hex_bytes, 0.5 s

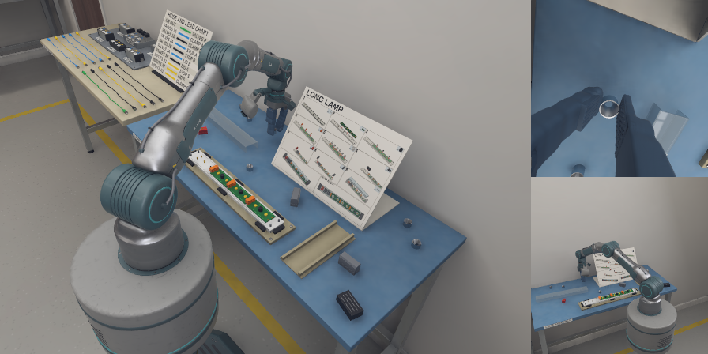R 32 802 1247, -8 99 -7, -77 -11 -63, 23. Base. Camera 853, 1 64 77, 100 -1 0

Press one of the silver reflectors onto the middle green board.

A02DCC7D5800800800FFF800800800
